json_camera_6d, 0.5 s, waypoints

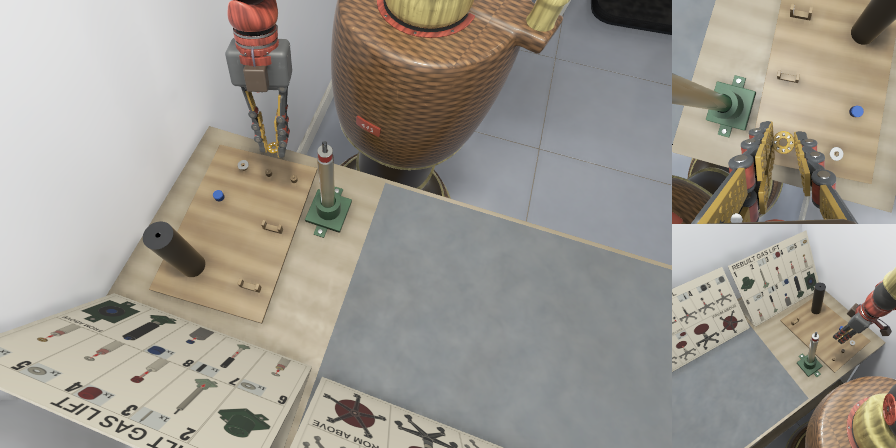R -118 -153 709, 0 65 76, -100 -4 3, 22. Camera 752, -1 -40 -92
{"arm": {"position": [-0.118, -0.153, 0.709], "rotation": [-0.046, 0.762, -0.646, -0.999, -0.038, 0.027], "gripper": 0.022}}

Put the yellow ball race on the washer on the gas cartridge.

{"arm": {"position": [-0.073, -0.166, 0.599], "rotation": [0.123, 0.760, -0.638, -0.991, 0.125, -0.042], "gripper": 0.000}}
